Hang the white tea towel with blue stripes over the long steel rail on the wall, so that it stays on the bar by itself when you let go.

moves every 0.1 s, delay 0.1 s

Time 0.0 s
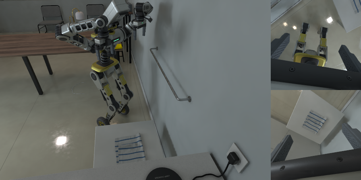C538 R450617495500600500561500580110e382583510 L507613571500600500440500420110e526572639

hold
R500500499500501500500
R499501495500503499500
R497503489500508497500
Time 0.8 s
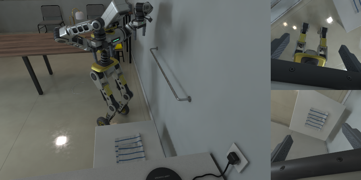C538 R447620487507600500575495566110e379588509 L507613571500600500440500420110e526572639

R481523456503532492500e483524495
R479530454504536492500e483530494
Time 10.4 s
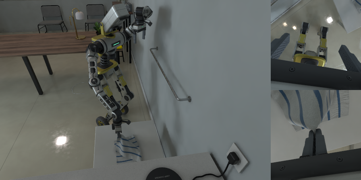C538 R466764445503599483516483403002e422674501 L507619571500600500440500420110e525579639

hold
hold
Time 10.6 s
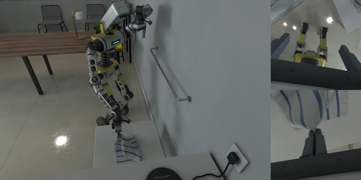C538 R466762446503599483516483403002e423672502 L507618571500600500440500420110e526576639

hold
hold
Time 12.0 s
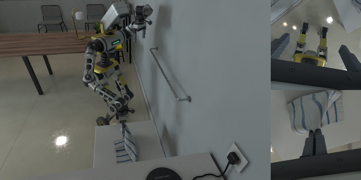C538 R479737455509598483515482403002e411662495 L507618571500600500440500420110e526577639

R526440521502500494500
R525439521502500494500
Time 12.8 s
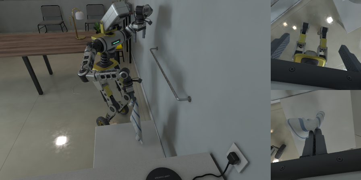C538 R496687471529595488512484402002e411649491 L507618571500600500440500420110e526577639

R513434519503500489500
R513434519503500490500
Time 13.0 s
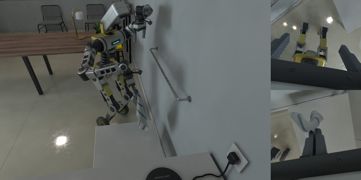C538 R499673475537592490510485402002e411646490 L507618571500600500440500420110e526577639

R513435518503500489500
R512435518503500489500
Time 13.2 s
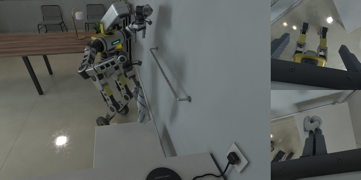C538 R502659479544590492509487401002e414642490 L507618571500600500440500420110e526577639

R512434519504500489500
R513434519504500489500
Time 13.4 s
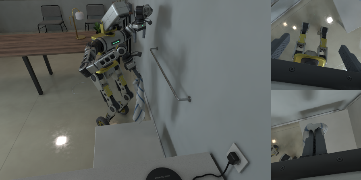C538 R505645483551586494508488401002e417638489 L507618571500600500440500420110e526577639

R513434518503500489500
R512434518503500489500
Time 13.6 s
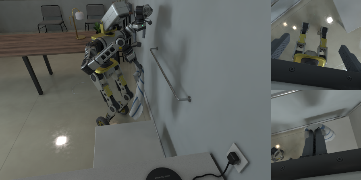C538 R507631487558582496507490401002e421633490 L507618571500600500440500420110e526577639

R512433518503500489500
R512433518503500489500
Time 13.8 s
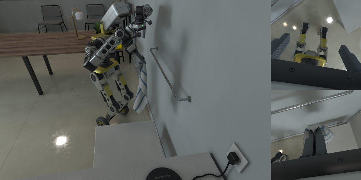C538 R510617491564577498507492401002e426627491 L507618571500600500440500420110e526577639

R512434519503500489500
R512434519503500489500
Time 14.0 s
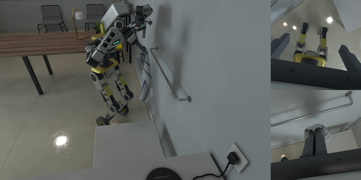C538 R513602495570572500506494400002e430620493 L507618571500600500440500420110e526577639

R513433518503500488500
R516434519503501488500
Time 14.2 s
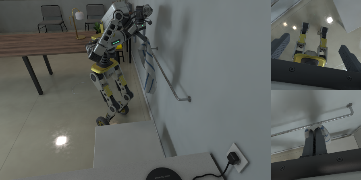C538 R515588499575566501506495400002e435612496 L507618571500600500440500420110e526577639

R520436520503501487500
R528439521502500484500
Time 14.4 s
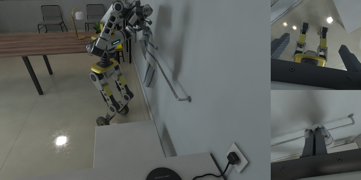C538 R518574503581559503505497400002e439604500 L507618571500600500440500420110e526577639

R537444521502500482500
R549455521503500480500
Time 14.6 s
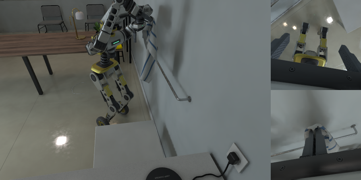C538 R524560507586550504505498400002e443597506 L507618571500600500440500420110e526577639

R558468521502500478500
R565482519502501477500
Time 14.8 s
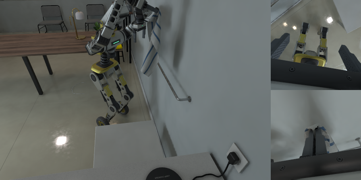C538 R534550512592538505505499400002e448592513 L507618571500600500440500420110e526577639

R565495516502501478500
R558510514501500482500
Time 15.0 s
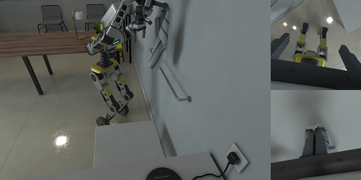C538 R547546516597522505505500400002e454593517 L507618571500600500440500420110e526577639

R544525510500499488500
R524541505500499495500
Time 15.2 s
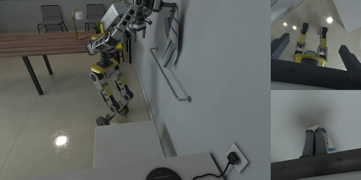C538 R560547520599509505505500400002e460598519 L507618571500600500440500420110e526577639

R508551501500499502500e501541479
R500554499500499505500
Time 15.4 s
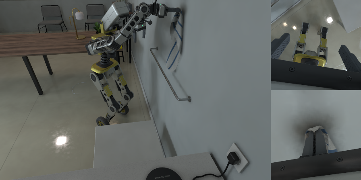C538 R566555521600505505505499400002e462605517 L507618571500600500440500420110e526577639

R499554500500499506500
R500555500500499506500
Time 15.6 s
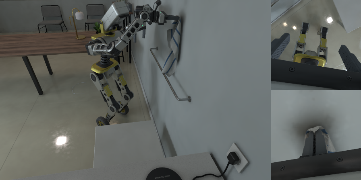C538 R566566521600508506506499400002e461614512 L507618571500600500440500420110e526577639

R500552500500498506500
R499545500500498505500
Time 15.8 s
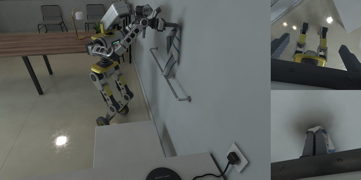C538 R566578521599512506507499400002e460621508 L507618571500600500440500420110e526577639

R499535500500499504500
R500519500
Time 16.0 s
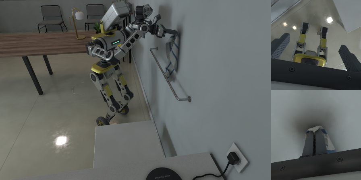C538 R566588521598516508508500400002e458627506 L507618571500600500440500420110e526577639

hold
hold
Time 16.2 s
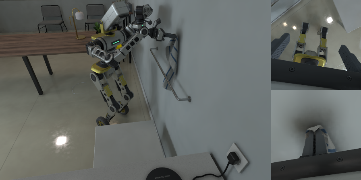C538 R566593521598517508508500400002e457629505 L507618571500600500440500420110e526577639

hold
hold
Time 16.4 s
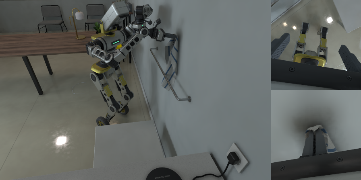C538 R566593521598518508508500400002e457629505 L507618571500600500440500420110e526577639

hold
hold
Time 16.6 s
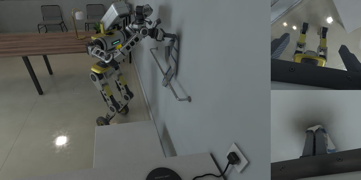C538 R566593521598518508508500400002e457629505 L507618571500600500440500420110e526577639

hold
hold
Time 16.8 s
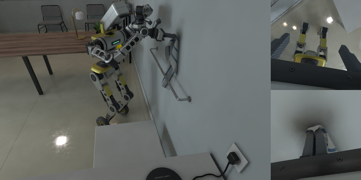C538 R566593521598517508508500400002e457629505 L507618571500600500440500420110e526577639

hold
hold
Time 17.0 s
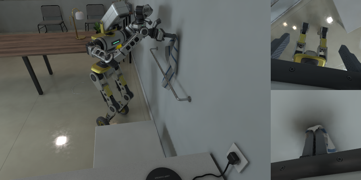C538 R566593521598517508508500400002e457629505 L507618571500600500440500420110e526577639

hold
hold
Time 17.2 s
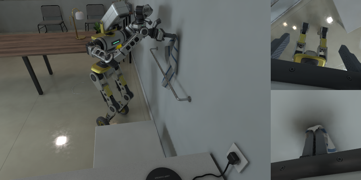C538 R566593521598517508508500400002e457629505 L507618571500600500440500420110e526577639

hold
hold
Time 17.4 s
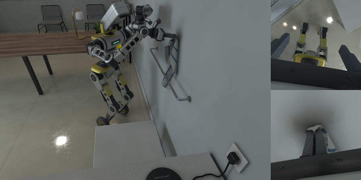C538 R566593521598517508508500400002e457629505 L507618571500600500440500420110e526577639

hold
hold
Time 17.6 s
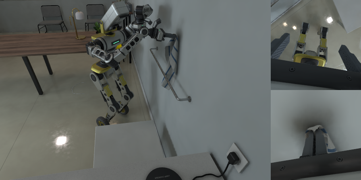C538 R566593521598517508508500400002e457629505 L507618571500600500440500420110e526577639

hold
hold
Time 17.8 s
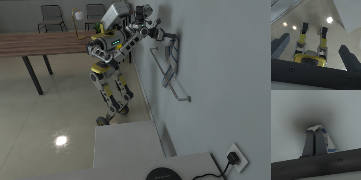C538 R566593521598517508508500400002e457629505 L507618571500600500440500420110e526577639

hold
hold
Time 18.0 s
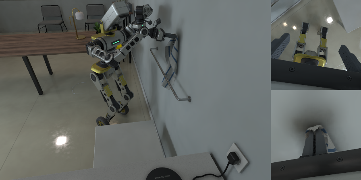C538 R566593521598517508508500400002e457629505 L507618571500600500440500420110e526577639

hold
R500517500500500503500
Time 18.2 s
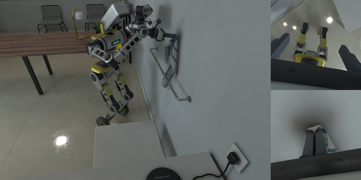C538 R566593521598517508508500400002e457629505 L507618571500600500440500420110e526577639

R500535500500499506500
R499551499500498508500
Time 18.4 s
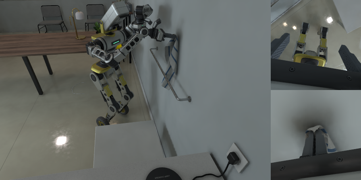C538 R566595521598519508508500400002e457630505 L507618571500600500440500420110e526577639

R495559499499498509500
R484561498499498510500
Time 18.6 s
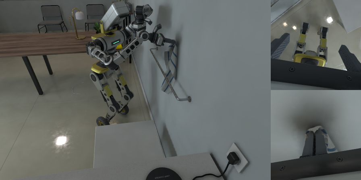C538 R566606521597525509510500400002e455635504 L507618571500600500440500420110e526577639

R472557496499498510500
R458550494499499509500
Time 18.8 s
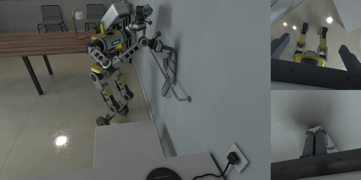C538 R563619520594531510511500401002e451641501 L507618571500600500440500420110e526577639

R448544493499499508500
R446542492500498508500
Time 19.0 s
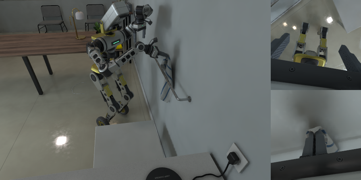C538 R554630519592538510511500401002e443646498 L507618571500600500440500420110e526577639

R449546492500498508500
R458553494499499508500
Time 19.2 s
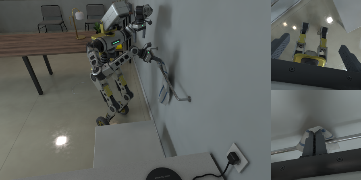C538 R542639518590543511512500401002e432650494 L507618571500600500440500420110e526577639

R469560496499499508500
R481565497499499507500
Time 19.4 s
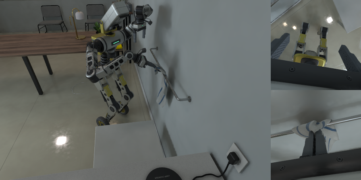C538 R533650516587548511513500401002e422654493 L507618571500600500440500420110e526577639

R489567498499500506500
R497565499499500506500
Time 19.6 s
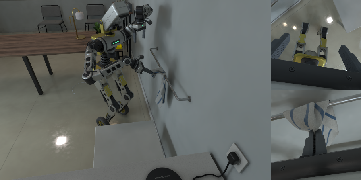C538 R528664516584552512514500401002e415658494 L507618571500600500440500420110e526577639

R503562501499500506500
R509557502500500505500
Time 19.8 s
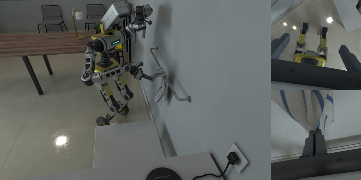C538 R527678515582556511514500401002e413662495 L507618571500600500440500420110e526577639

R513553502500500504500e514516509
R516549502499500504500
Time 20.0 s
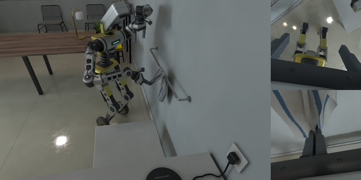C538 R529691516580559511514500401002e415667497 L507618571500600500440500420110e526577639

R517545502499500504500
R514537503500500503500
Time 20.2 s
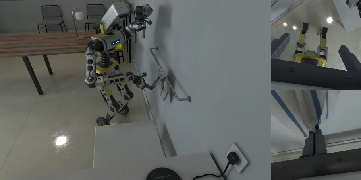C538 R533701516578561511514500401002e418670499 L507618571500600500440500420110e526577639

R511528502500501502500
R506515500
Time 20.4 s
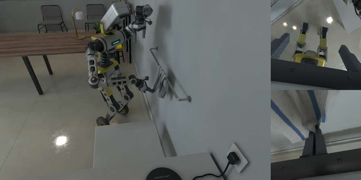C538 R536710517577563511514500401002e422673502 L507618571500600500440500420110e526577639

R502505500500500501500
hold
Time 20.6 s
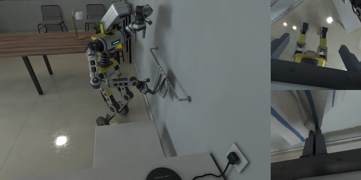C538 R537714517576564510513500401002e424674503 L507618571500600500440500420110e526577639

R500499500
hold
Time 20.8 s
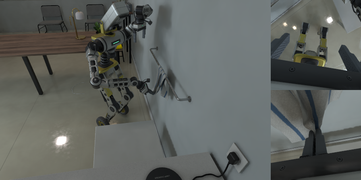C538 R538714517576564510514500401002e424674503 L507618571500600500440500420110e526577639

hold
hold
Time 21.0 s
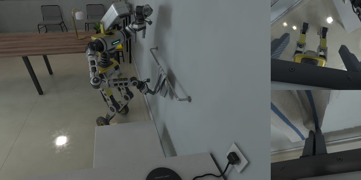C538 R538714517576564511514500401002e424674503 L507618571500600500440500420110e526577639

hold
hold
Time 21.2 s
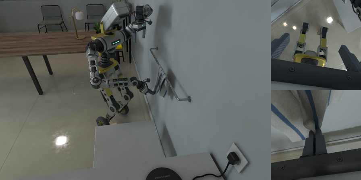C538 R538714517576564511514500401002e424674503 L507618571500600500440500420110e526577639

hold
hold
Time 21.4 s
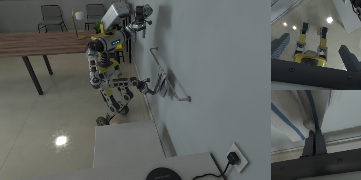C538 R538714517576564511514500401002e424674503 L507618571500600500440500420110e526577639

hold
hold
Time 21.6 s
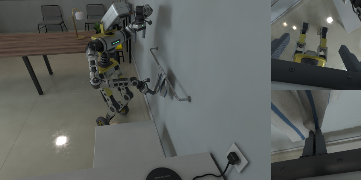C538 R538714517576564511514500401002e424674503 L507618571500600500440500420110e526577639

hold
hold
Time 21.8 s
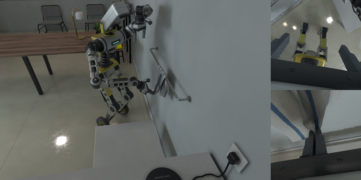C538 R538714517576564511514500401002e424674503 L507618571500600500440500420110e526577639

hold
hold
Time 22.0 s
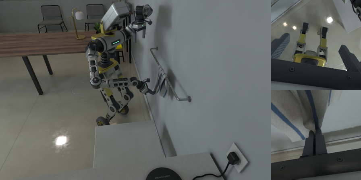C538 R538714517576564511514500401002e424674503 L507618571500600500440500420110e526577639

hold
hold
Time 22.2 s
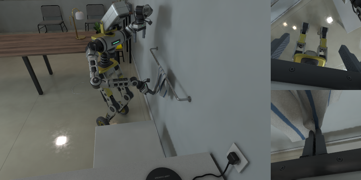C538 R537714517576564511514500401002e424674503 L507618571500600500440500420110e526577639

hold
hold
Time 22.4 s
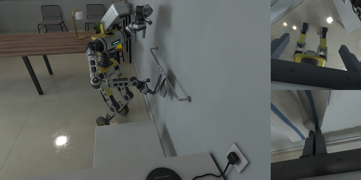C538 R537714517576564511514500401002e424674503 L507618571500600500440500420110e526577639

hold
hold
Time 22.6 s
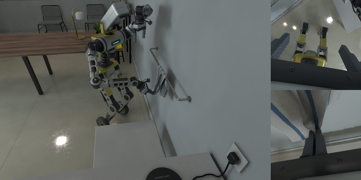C538 R537714517576564511514500401002e424674503 L507618571500600500440500420110e526577639

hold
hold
